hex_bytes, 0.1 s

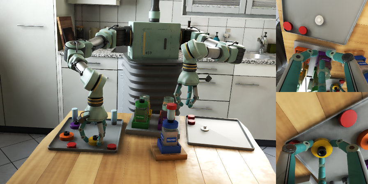R -153 499 1006, 0 100 0, -52 0 85, 51, tips 0 -34 146, 29 17 146, -29 16 146. L 230 384 1159, 0 100 0, 58 0 -81, 25, tips 0 21 146, 18 -10 147, -18 -10 146. Base. Camera 525, 1 28 96, 100 -4 0

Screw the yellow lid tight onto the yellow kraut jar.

73E82F74F80680265ABF48007E980A8008008008008008008C18708BC7FD7FE75DD23800800800800800800800800800800800800
